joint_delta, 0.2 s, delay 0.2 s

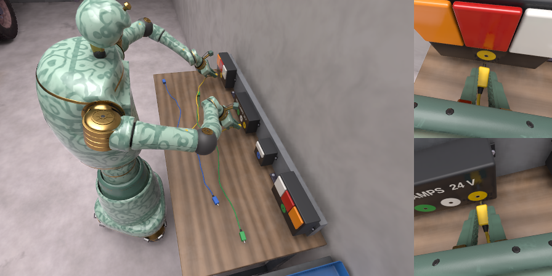R joints 84 11 -102 83 52 -82 -64, 620 -17 61, 71 -2 -70, -1 -100 1, 16. L joints 86 64 -105 92 43 -44 -107, 616 430 62, 71 14 -69, 1 -98 -19, 16. Torso joints 299. Base. Camera 239 -744 886, 19 62 -76, 97 -23 6

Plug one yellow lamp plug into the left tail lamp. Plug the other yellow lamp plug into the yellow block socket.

R500499500489494522484484 L506488495477521513473484 B500500500
